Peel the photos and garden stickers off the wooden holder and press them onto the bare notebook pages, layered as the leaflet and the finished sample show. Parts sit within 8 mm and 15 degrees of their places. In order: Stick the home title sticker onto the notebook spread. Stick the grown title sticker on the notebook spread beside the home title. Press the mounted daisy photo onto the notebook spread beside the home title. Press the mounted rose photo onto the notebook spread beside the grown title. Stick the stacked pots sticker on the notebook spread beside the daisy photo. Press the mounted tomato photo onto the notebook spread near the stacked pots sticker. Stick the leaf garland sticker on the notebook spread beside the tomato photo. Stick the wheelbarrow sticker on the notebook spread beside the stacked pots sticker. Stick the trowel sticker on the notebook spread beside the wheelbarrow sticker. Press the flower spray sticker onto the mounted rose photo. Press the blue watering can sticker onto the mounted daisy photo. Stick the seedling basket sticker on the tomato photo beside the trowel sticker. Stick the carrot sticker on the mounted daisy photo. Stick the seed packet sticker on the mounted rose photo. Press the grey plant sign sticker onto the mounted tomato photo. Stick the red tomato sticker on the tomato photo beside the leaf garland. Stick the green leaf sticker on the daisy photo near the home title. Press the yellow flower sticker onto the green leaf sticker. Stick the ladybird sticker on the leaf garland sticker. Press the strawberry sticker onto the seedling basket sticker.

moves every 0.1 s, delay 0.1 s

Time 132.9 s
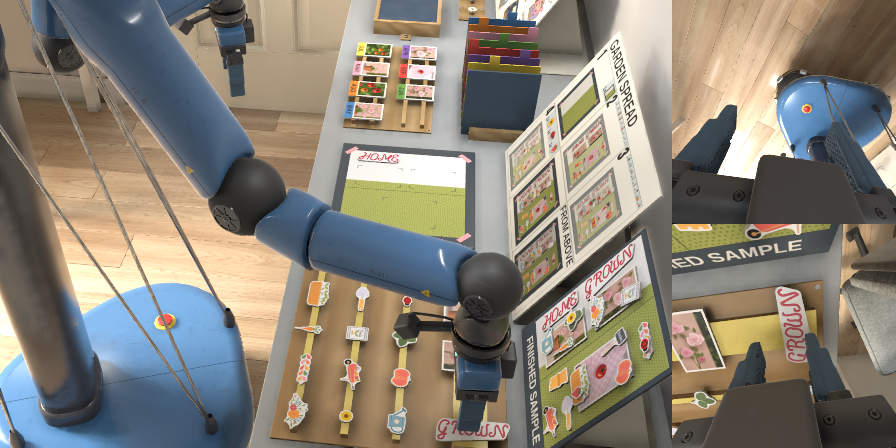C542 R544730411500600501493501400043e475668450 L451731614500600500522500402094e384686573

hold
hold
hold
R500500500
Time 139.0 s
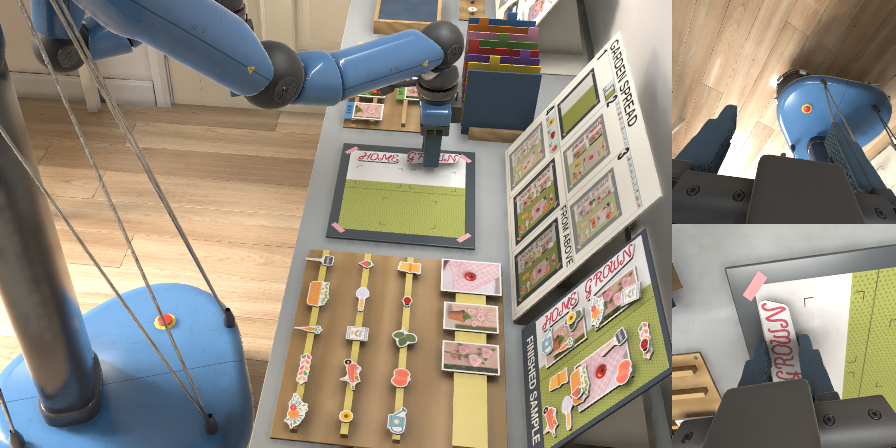C542 R545736554500600500493500400031e478664512 L451731614500600500522500402094e384686573

R500502500500500500505
hold
hold
hold
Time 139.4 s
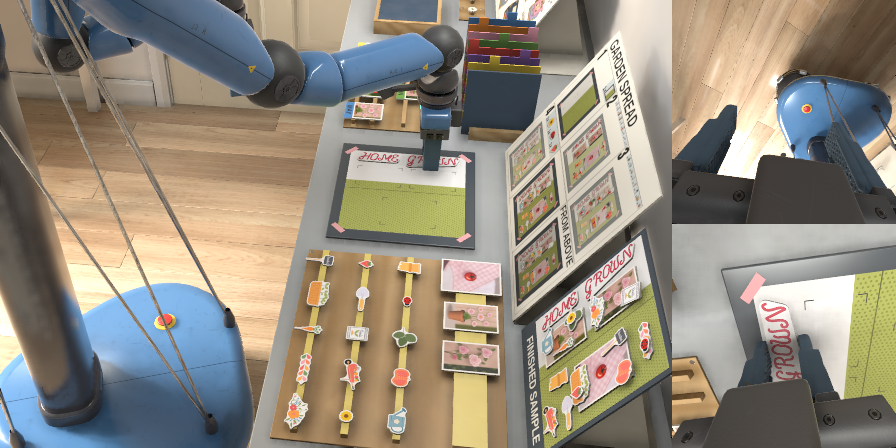C542 R545737554500600500493500400036e478664512 L451731614500600500522500402094e384686573

hold
hold
R500496499
R500493499500500500476
R500495500
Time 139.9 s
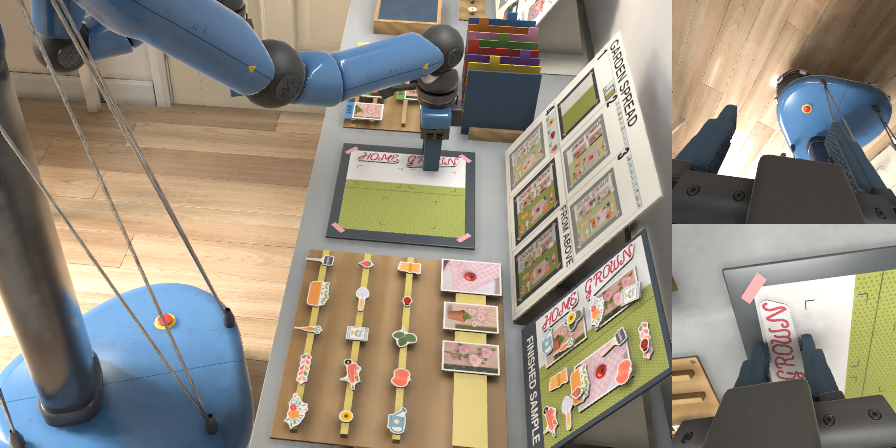C542 R545736554500600500493500400029e478664512 L451731614500600500522500402094e384686573

hold
hold
hold
R500503500
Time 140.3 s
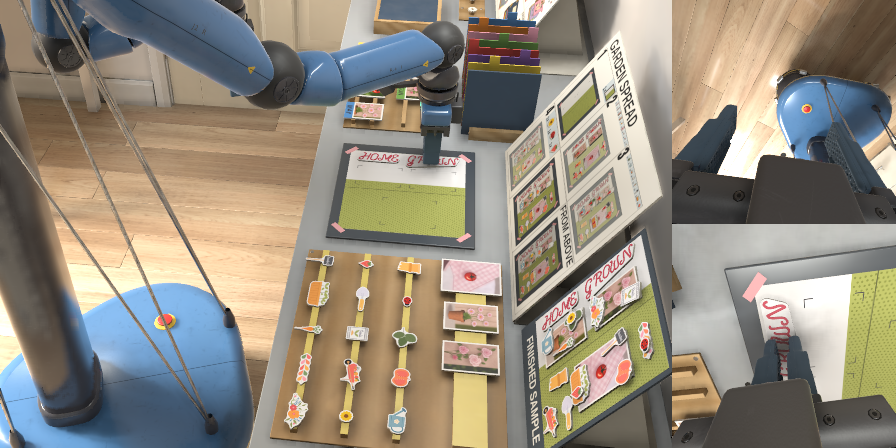C542 R545735554500600500493500400012e478664512 L451731614500600500522500402094e384686573

R500506500
hold
R499502500
hold
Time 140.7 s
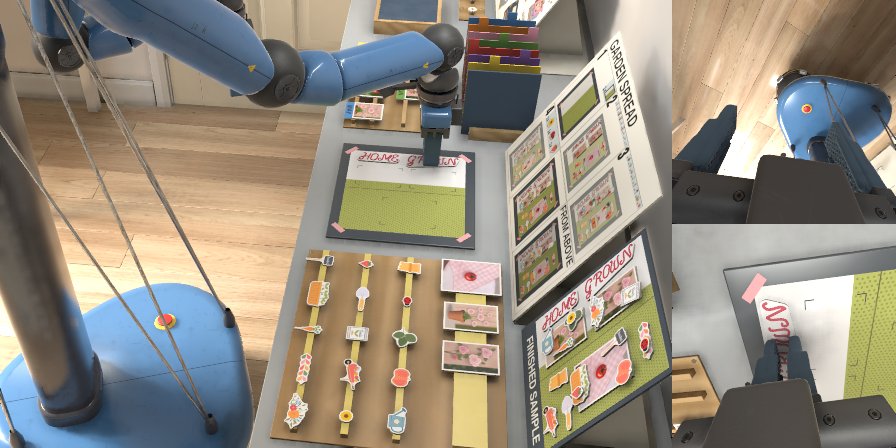C542 R545736554500600500493500400012e478664512 L451731614500600500522500402094e384686573

hold
R499496500
R500489498500502500540
R501484490500508500540
R501484480500514500540
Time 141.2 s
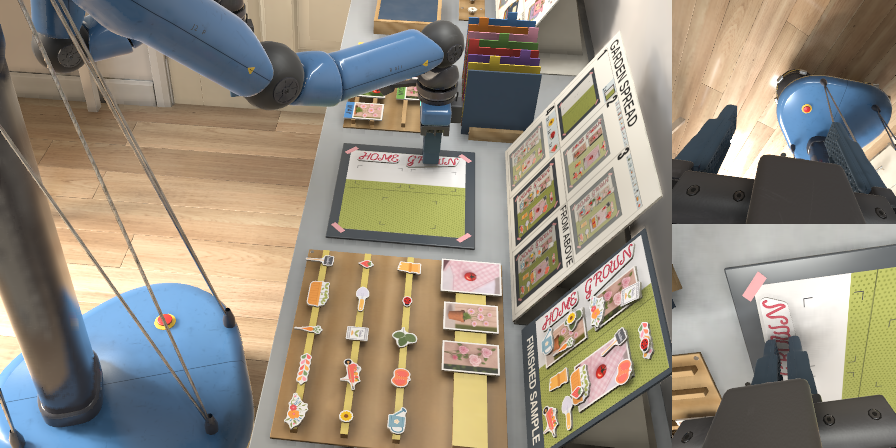C542 R545733554500600500491500400012e477665511 L451731614500600500522500402094e384686573

R502487470500517500540
R503491463500518500540
R503495460500518501540
R503498459500518501532
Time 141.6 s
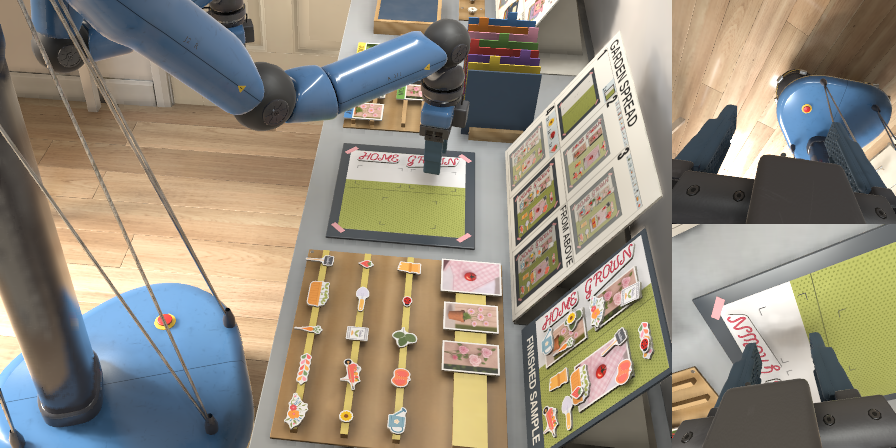C542 R546728540500600500465500406066e474671502 L451731614500600500522500402094e384686573

R503500460500517500500
R502500460500517500500
R502500460499518500500
R503500459499518500500
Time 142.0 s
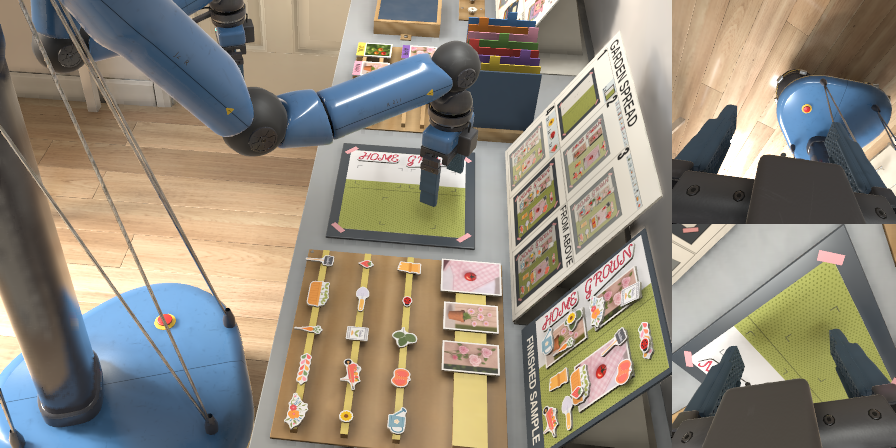C542 R547728522500600501441501419091e471675494 L451731614500600500522500402094e384686573

R503500459500517500500
R503500460500517500500
R503500460499518500500
R503500460499518500500
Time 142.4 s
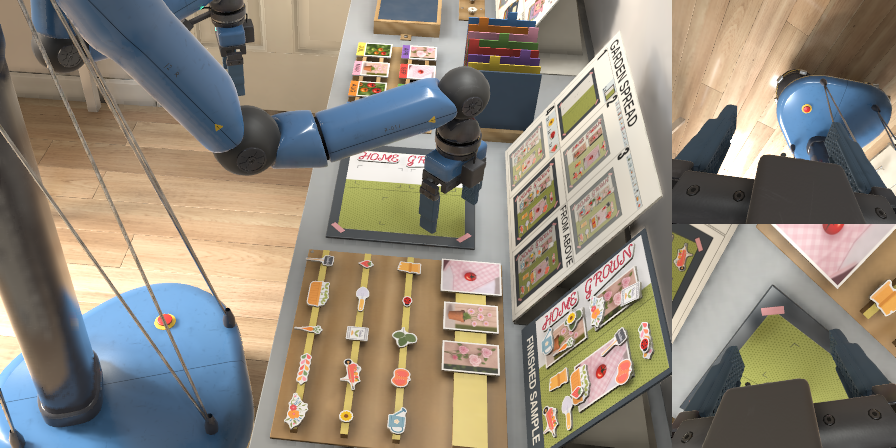C542 R548728504500600501422500438091e470677487 L451731614500600500522500402094e384686573

R503500460500517500500
R503500460500517500500
R503500459500518500500
R502500459499518500500
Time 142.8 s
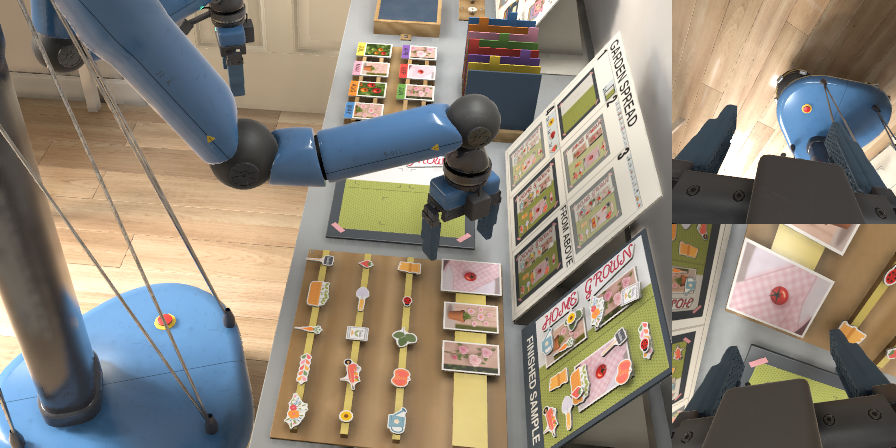C542 R549728486500600501408500461091e470677480 L451731614500600500522500402094e384686573

R502500460499517500500
R503500461500517500500
R503501463500517500500
R502502468500518500500
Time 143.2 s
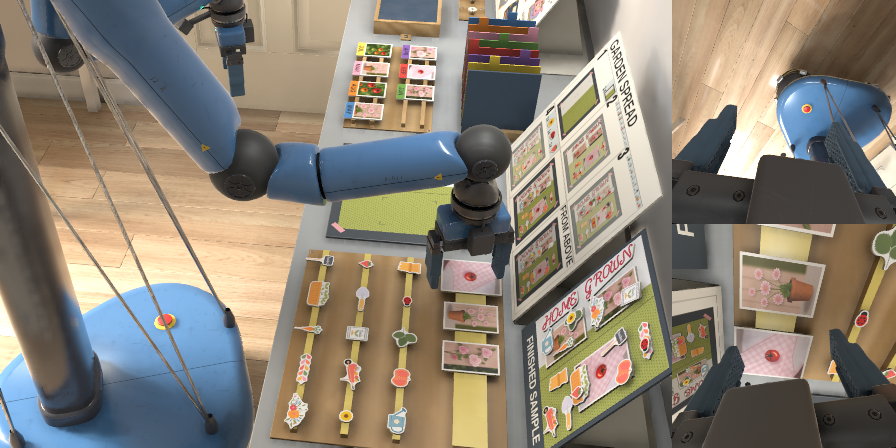C542 R550728468500600501401500487091e471676474 L451731614500600500522500402094e384686573

R502503476499518500500
R502505483499516500500
R501503492500510500500
hold
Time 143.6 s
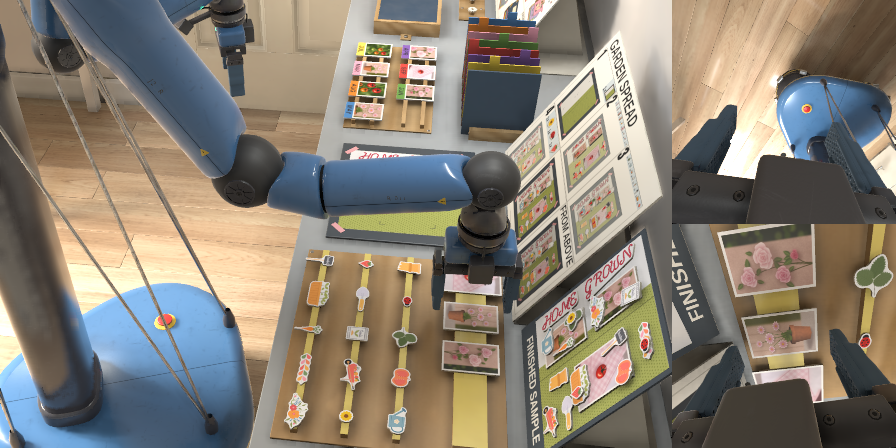C542 R551730458500600500401500512091e472675471 L451731614500600500522500402094e384686573

hold
R499500500
hold
hold
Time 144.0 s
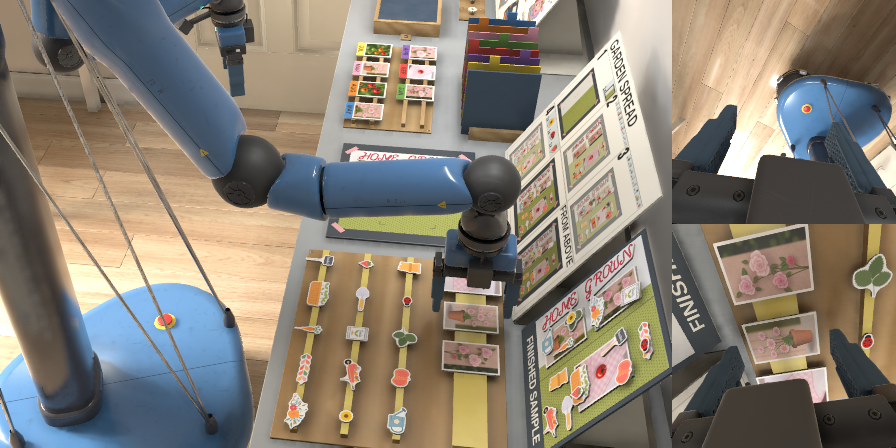C542 R551730458500600500401500513091e472676471 L451731614500600500522500402094e384686573

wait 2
R500506500
R500512501
R500512500
R500508500
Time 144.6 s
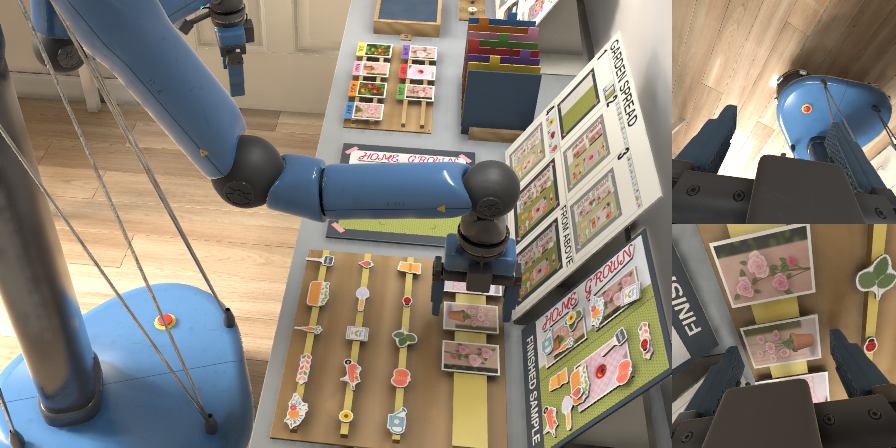C542 R551733459500600500401500513091e472676471 L451731614500600500522500402094e384686573

R500504500
R500502500
hold
hold
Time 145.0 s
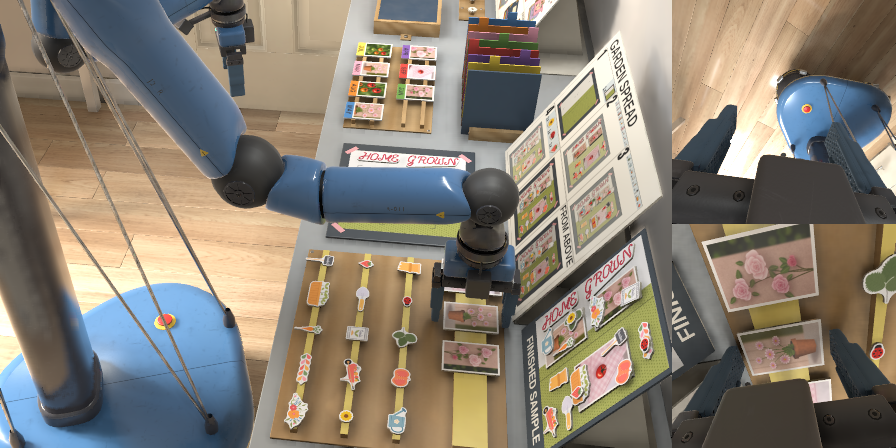C542 R551735459500600500401500513091e472676471 L451731614500600500522500402094e384686573

R500499500499500500481
hold
hold
hold
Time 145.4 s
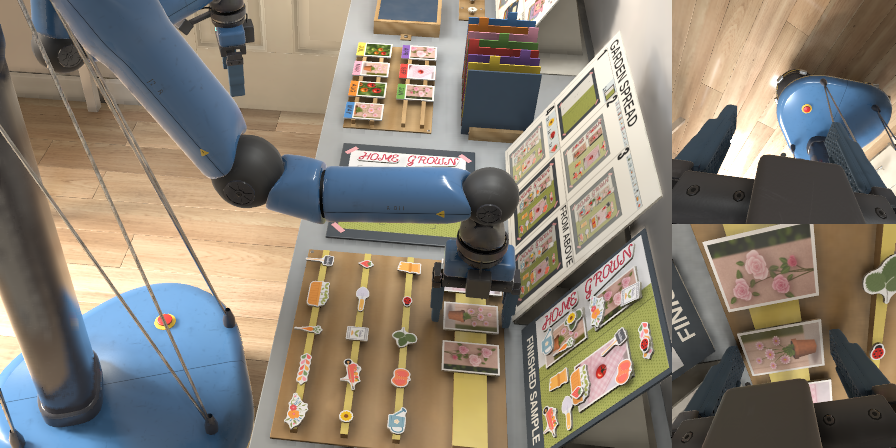C542 R551735459500600500401500513091e472676471 L451731614500600500522500402094e384686573

hold
hold
hold
hold
hold
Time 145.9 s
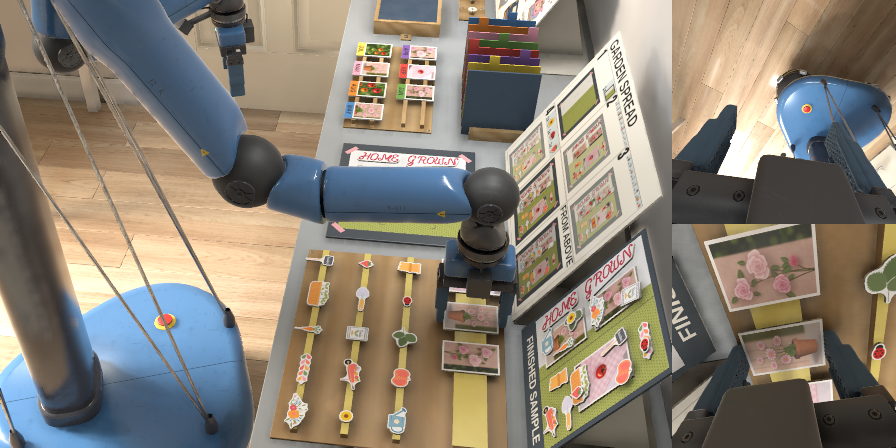C542 R551735459500600500401500513079e472676471 L452731614500600500522500402094e384686573

R500500500500500500492
R500500500
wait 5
R501500500
hold
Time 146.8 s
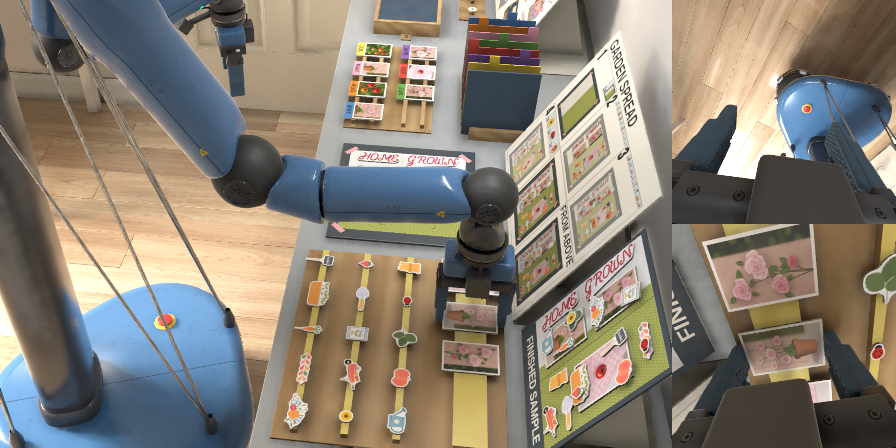C542 R551735459500600500401500513079e472675471 L451731614500600500522500402094e384686573

hold
hold
R500494500
R499489502
R495487512
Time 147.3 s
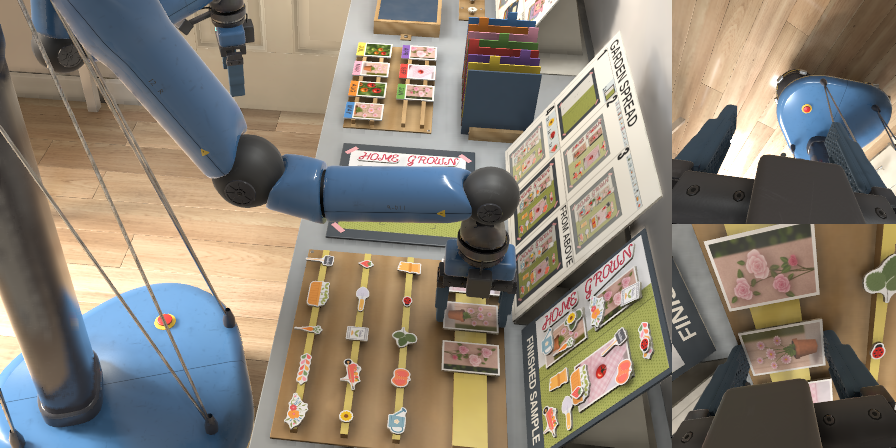C542 R551733459500600499401500513079e472676472 L451731614500600500522500402094e384686573

R491487524
R486489537
R483492546
R482496550
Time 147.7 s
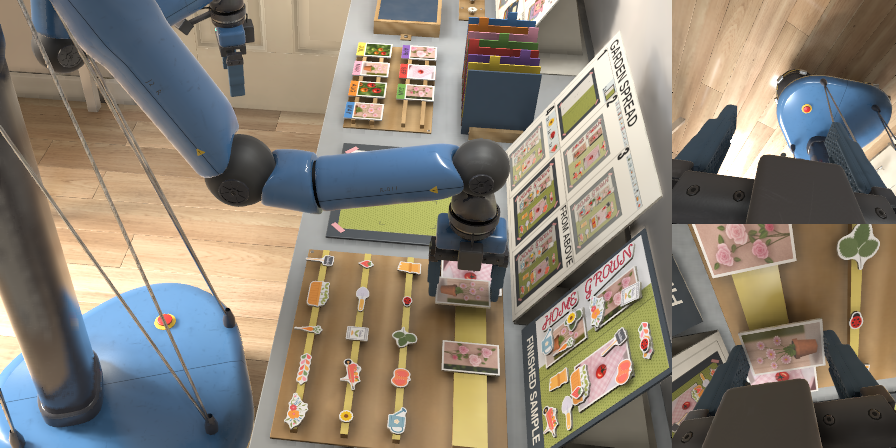C542 R545728474500600499401500513079e466679477 L451731614500600500522500402094e384686573

R482498550
R482500550
R482500550501500500500
R482500550
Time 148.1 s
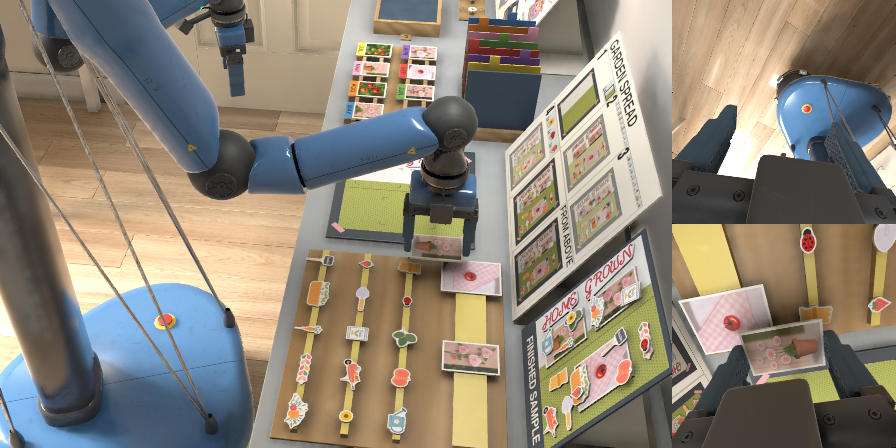C542 R539728494500600499401500513079e460682484 L451731614500600500522500402094e384686573

R482500550
R482500550
R482500550
R482500550
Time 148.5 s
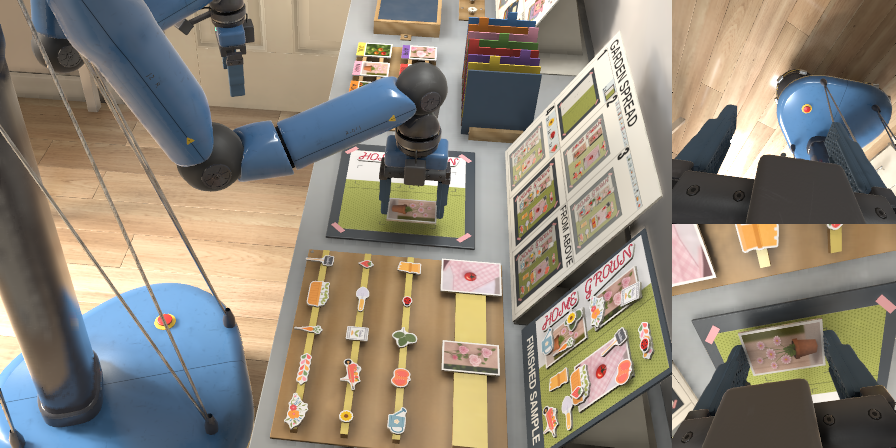C542 R531728516500600499401500513079e456682491 L451731614500600500522500402094e384686573

R483501549
R484504545
R486507540
R489512530
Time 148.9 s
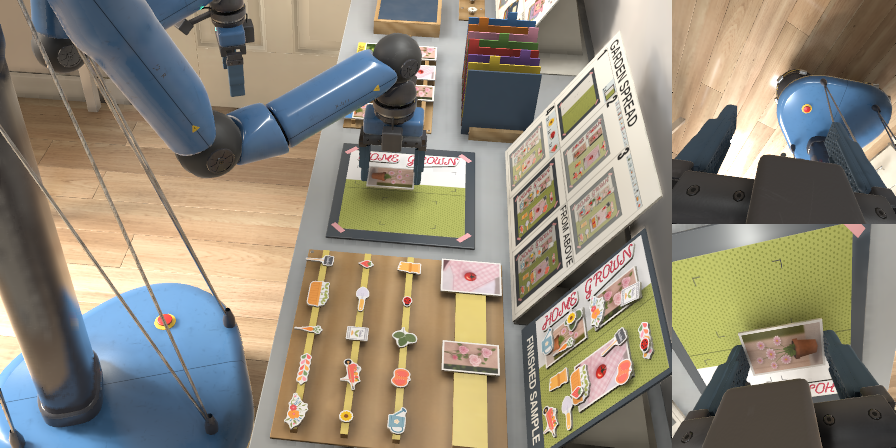C542 R524729537500600499401500513079e456681497 L451731614500600500522500402094e384686573

R493514520
R496509510
hold
hold
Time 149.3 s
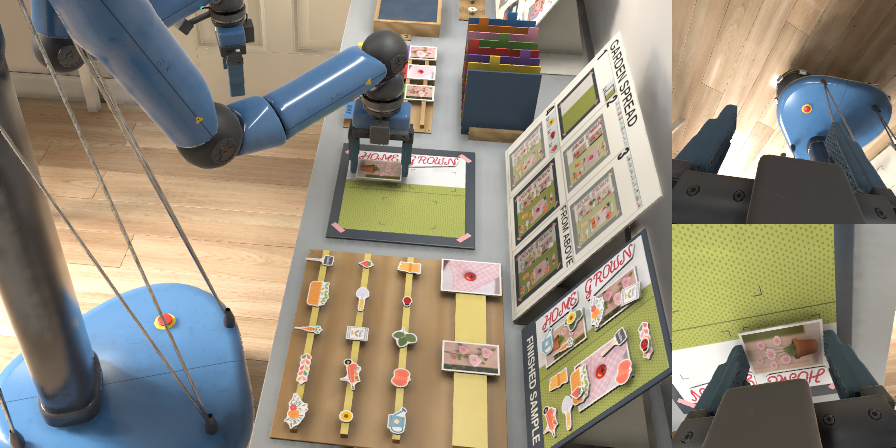C542 R521734544500600500401500513079e455681499 L451731614500600500522500402094e384686573

hold
R500504500
R500509501
R500508501
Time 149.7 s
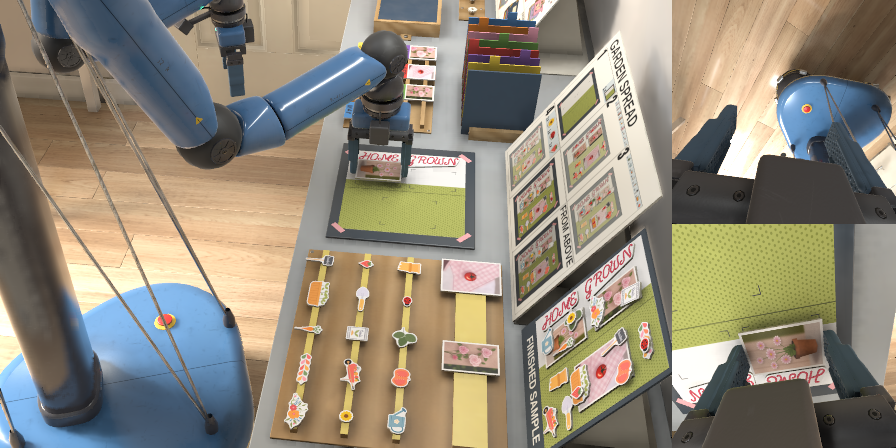C542 R521735544500600500401500513079e455681499 L451731614500600500522500402094e384686573

R500504500500500500510
R500502500500500500505
hold
hold
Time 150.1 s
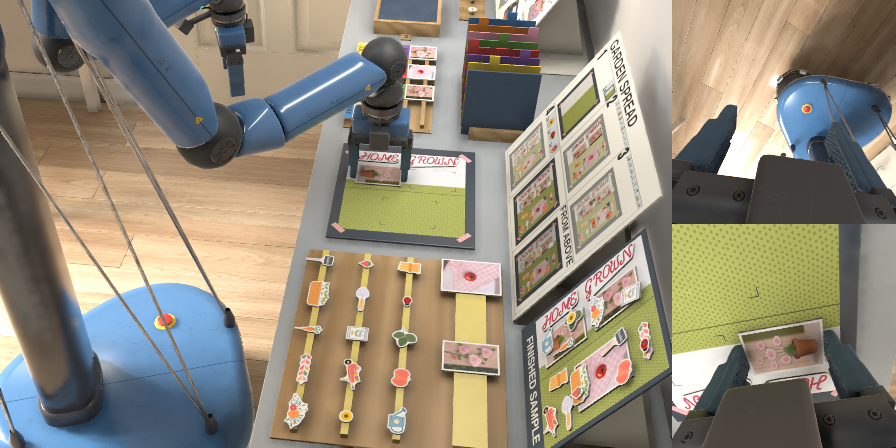C542 R521737545500600500401500513084e455681499 L451731614500600500522500402094e384686573

R500499500
R500496499
R500493500
R499495500
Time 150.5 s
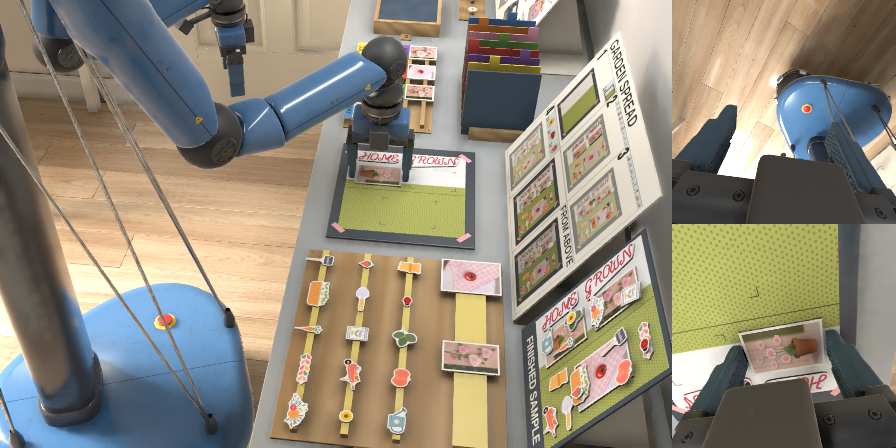C542 R521736544500600500401500513084e455681499 L451731614500600500522500402094e384686573

hold
hold
R500500500500500500476
hold
hold
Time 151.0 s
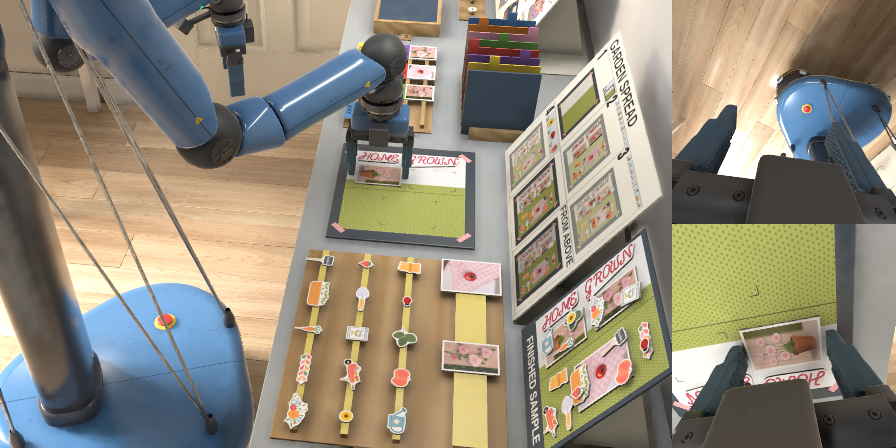C542 R521735545500600500401500513084e455681499 L451731614500600500522500402094e384686573

hold
hold
hold
hold
R500503500
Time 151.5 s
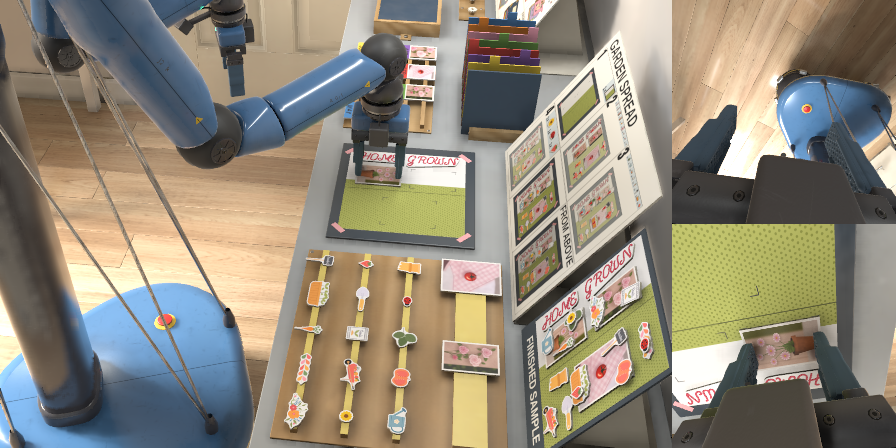C542 R521735545500600500401500513060e455681499 L451731614500600500522500402094e384686573

R500506500
R500505500
hold
hold
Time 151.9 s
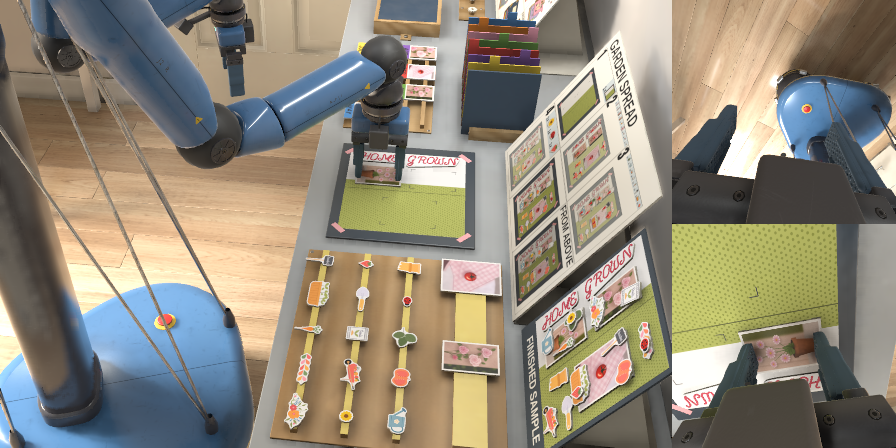C542 R521736545500600500401500513060e455681499 L451731614500600500522500402094e384686573

hold
R500496500
R501489498500500500531
R504484488
